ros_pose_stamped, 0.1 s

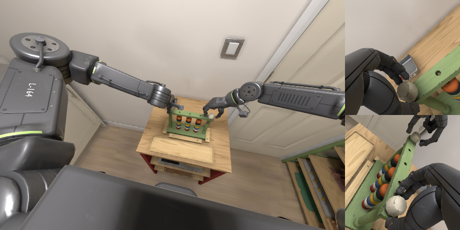R 488 -104 1009, 0 -2 -100, 16 99 -2, 37, tips 13 15 105, 20 64 105, 6 64 105, -8 34 55, -18 33 50. L 487 104 1009, 0 0 -100, -100 1 0, 36, tips 13 -15 104, 20 -63 105, 6 -64 105, -8 -34 56, -18 -33 50. Base. Head 12 54. Camera 126 15 1467, 57 12 -81, 21 -98 0
right_pose: {position: {x: 0.4880, y: -0.1037, z: 1.0086}, orientation: {x: -0.080, y: -0.997, z: 0.009, w: 0.001}}
right_gripper: {position: 0.0367}
right_thumb: {thumb_x: 0.0128, thumb_y: 0.0146, thumb_z: 0.1045}
right_index: {index_x: 0.0202, index_y: 0.0637, index_z: 0.1050}
right_middle: {middle_x: 0.0057, middle_y: 0.0640, middle_z: 0.1054}
right_ring: {ring_x: -0.0084, ring_y: 0.0343, ring_z: 0.0550}
right_little: {little_x: -0.0181, little_y: 0.0331, little_z: 0.0496}
left_pose: {position: {x: 0.4868, y: 0.1039, z: 1.0086}, orientation: {x: 0.703, y: -0.711, z: 0.000, w: 0.003}}
left_gripper: {position: 0.0355}
left_thumb: {thumb_x: 0.0131, thumb_y: -0.0151, thumb_z: 0.1044}
left_index: {index_x: 0.0204, index_y: -0.0629, index_z: 0.1051}
left_middle: {middle_x: 0.0057, middle_y: -0.0636, middle_z: 0.1048}
left_ring: {ring_x: -0.0084, ring_y: -0.0338, ring_z: 0.0555}
left_little: {little_x: -0.0181, little_y: -0.0328, little_z: 0.0501}
base: {forward: 0.0000, left: 0.0000, turn_left: 0.000}
head: {pan: 0.210, tilt: 0.944}

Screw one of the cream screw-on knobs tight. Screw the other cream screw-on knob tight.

right_pose: {position: {x: 0.4869, y: -0.1027, z: 1.0088}, orientation: {x: 0.186, y: -0.983, z: 0.000, w: 0.001}}
right_gripper: {position: 0.0368}
right_thumb: {thumb_x: 0.0125, thumb_y: 0.0140, thumb_z: 0.1045}
right_ring: {ring_x: -0.0084, ring_y: 0.0343, ring_z: 0.0552}
right_little: {little_x: -0.0178, little_y: 0.0331, little_z: 0.0496}
left_pose: {position: {x: 0.4867, y: 0.1030, z: 1.0079}, orientation: {x: 0.861, y: -0.508, z: -0.001, w: 0.002}}
left_gripper: {position: 0.0353}
left_thumb: {thumb_x: 0.0134, thumb_y: -0.0146, thumb_z: 0.1044}
left_index: {index_x: 0.0204, index_y: -0.0627, index_z: 0.1051}
left_middle: {middle_x: 0.0057, middle_y: -0.0631, middle_z: 0.1047}
left_ring: {ring_x: -0.0084, ring_y: -0.0330, ring_z: 0.0550}
left_little: {little_x: -0.0177, little_y: -0.0325, little_z: 0.0495}
base: {forward: 0.0000, left: 0.0001, turn_left: 0.000}
